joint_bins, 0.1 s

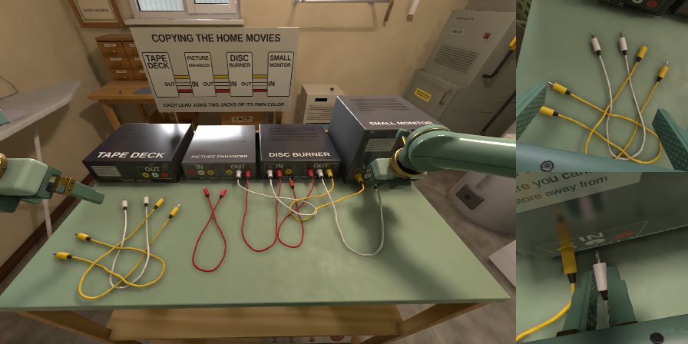R joints 114 59 -118 101 90 -63 66, 591 -344 47, 45 -1 -89, 1 -100 2, 12. L joints 136 88 -110 134 -127 98 -164, 426 366 171, 43 -1 -90, -1 -100 1, 110. Torso joints 271. Base. Head 0 41. Camera 178 0 454, 75 0 -66, 0 -100 0

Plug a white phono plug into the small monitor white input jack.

128 127 128 126 129 128 127 0 128 128 128 128 128 128 128 255 128 128 128 128 128 128
